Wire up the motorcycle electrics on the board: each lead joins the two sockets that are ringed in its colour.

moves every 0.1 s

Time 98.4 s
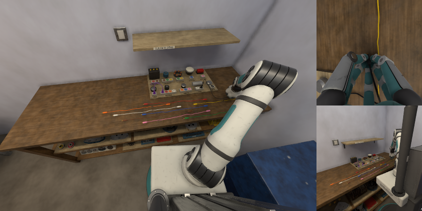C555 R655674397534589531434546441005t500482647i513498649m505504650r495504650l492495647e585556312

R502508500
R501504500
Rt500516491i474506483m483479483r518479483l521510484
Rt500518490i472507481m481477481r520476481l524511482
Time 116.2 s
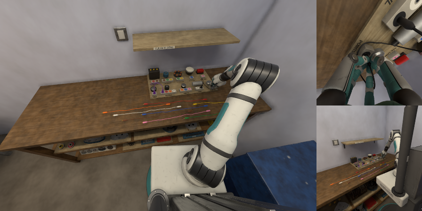C555 R625665425505586550513450585005t500488644i510497648m505508646r495508645l489498649e580558318

R500508501
R500510502
R500512502
hold
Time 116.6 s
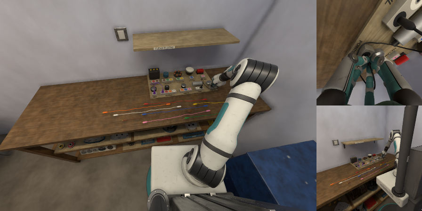C555 R625665426505586550513449585005t500488644i510497648m505508646r495509645l490498648e580559319

hold
R501508501
R500504500
R500501499
R500499499
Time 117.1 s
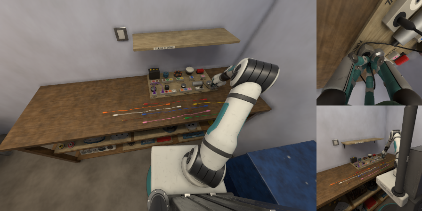C555 R625665425505587550513450585005t500488644i510497648m505508646r495509645l489498649e579558318

hold
R500499499500500500500
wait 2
R500500499t500523484r520471469l542512461
R500501499t500516489i469510474m484477477r515478479l533509473
R500502499t500503498i490503491m496493493r503493494l511502490
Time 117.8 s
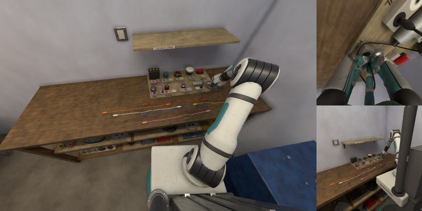C555 R625665425505587550513450586005t500488644i510497648m505508646r495509645l489498649e579558317

Rt500494502i506498498m505506500r494506501l494497497
R500501499t500493503i509497499m507508501r493507502l492496498
R500499499t500492503i509496499m507509501r492508502l492495499
R500494495i507497501m505506501r496505502
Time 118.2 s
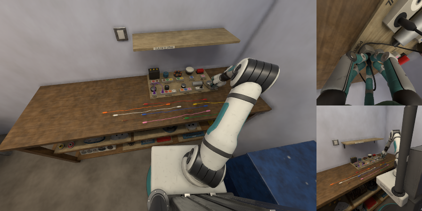C555 R625666425505587550513450586023t500480647i518494646m511516646r488516646l482494646e579558317

R499489489t500499500i502499500m501502500r499502500l498499500
R498486485i500500501r501500500l500500501
R497483484r501499500l501501501
R497475484t500501500
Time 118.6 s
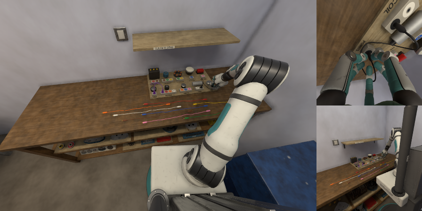C555 R624660420505587550514450586024t500480647i519494647m512517646r488516647l481493647e578553313

R498469483499498499500m500499500
R500468479498492496500
R503471475497487493500
R511480474496484491500
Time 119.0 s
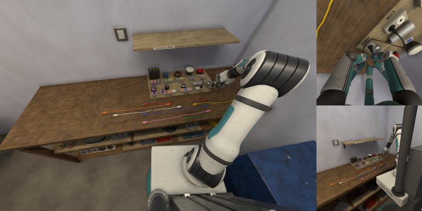C555 R625648411505587548502451587023t500481647i519494647m512516646r489516647l482494647e574545304

R518489475495484491500
R522496479494484492500
R523499482494484493500
R522501483494484493500
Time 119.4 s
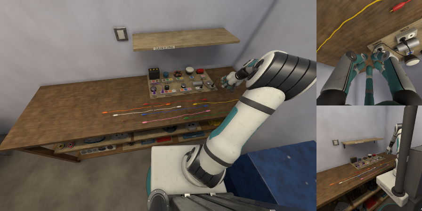C555 R634645401505591542471461587023t500481647i519494647m512516646r489516647l482494647e577544300

R520501483494484493500
R519500484494484493500
R519500485494483494500
R518500485494483494500
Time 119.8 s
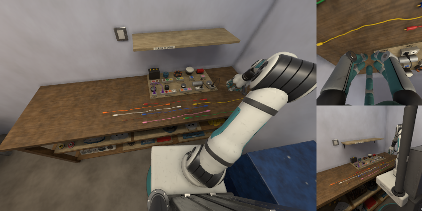C555 R643646394504594535447472580023t500481647i519494647m512516646r489516647l482494647e581546300

R518501485495483494500
R518500486495483495500
R518500486494483495500
R517501486494483495500
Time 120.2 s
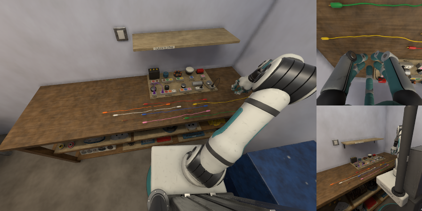C555 R651647388503596528426483565023t500481647i519494647m512516646r489516647l482494647e584548301

R518500485495483495500
R518500485495483496500
R518501485494483496500
R518500485494483496500
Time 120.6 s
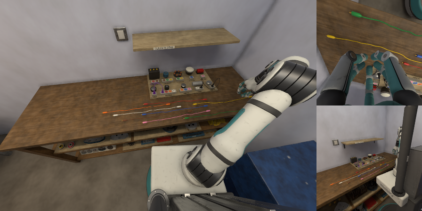C555 R659647382503598521411493545023t500481647i519494647m512516646r489516647l482494647e589551301

R519500484495483497500
R520500483495483497500
R521501483494483497500
R521501483494483498500
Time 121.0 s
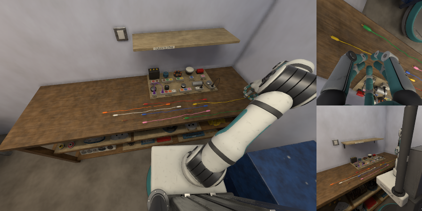C555 R668648375502599513402499520023t500481647i519494647m512516646r489516647l482494647e594555302

R523502481494482498500
R525506480494482499500
R524512481494483500500
R518521486494484501500
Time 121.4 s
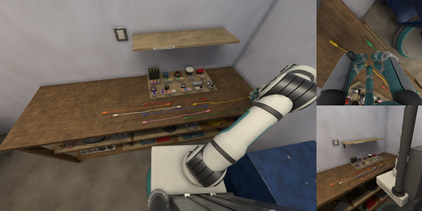C555 R678652368500600505400500494023t500481647i519494647m512516646r489516647l482494647e601561303

R511527491494486502500
R504526496496491502500
R500521499
R498511499
